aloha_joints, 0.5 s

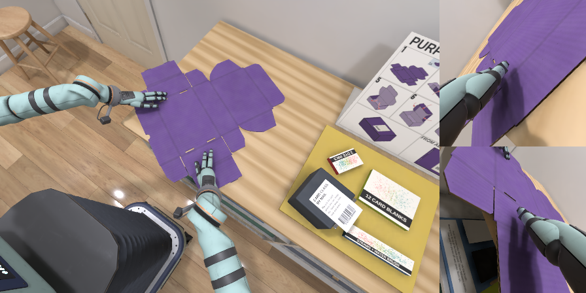R joints 26 58 -47 118 41 -51 47, 436 -181 777, 12 6 -99, 83 54 13, 27, tips 46 88 62, 23 122 80, 4 132 82. L joints 30 40 -35 101 49 -61 35, 520 157 778, 11 -6 -99, -87 47 -13, 27, tips 46 -87 63, 23 -121 81, 5 -131 82. Torso joints 237. Base. Camera 328 -293 1440, 32 20 -93, 56 -83 1
[0.531, 0.694, -0.615, 1.758, 0.858, -1.058, 0.606, 0.33, 0.046, -0.087, 0.063, 0.023, -0.121, 0.081, 0.005, -0.131, 0.082, 0.457, 1.012, -0.821, 2.053, 0.712, -0.885, 0.826, 0.33, 0.046, 0.088, 0.062, 0.023, 0.122, 0.080, 0.004, 0.132, 0.082, 0.237, 0.000, 0.000, 0.000]

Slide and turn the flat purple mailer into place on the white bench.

[0.254, 0.694, -0.577, 2.112, 0.638, -1.276, 0.903, 0.13, 0.046, -0.087, 0.063, 0.023, -0.115, 0.086, 0.004, -0.121, 0.093, 0.513, 1.160, -0.931, 2.057, 0.883, -0.676, 0.545, 0.14, 0.046, 0.088, 0.062, 0.023, 0.119, 0.079, 0.004, 0.121, 0.093, 0.236, 0.000, 0.000, 0.000]
